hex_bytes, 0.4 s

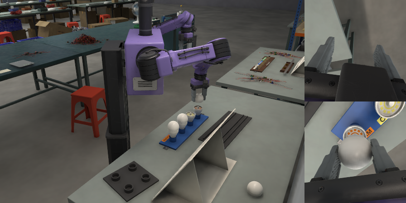R 264 632 1351, 0 100 -1, -95 0 -32, 56. L 217 443 1713, 0 100 0, -51 0 86, 76. Base. Camera 770, 0 43 90, 100 1 0

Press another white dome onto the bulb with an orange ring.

8117F69A78027F1801828800800800800800800315800800800
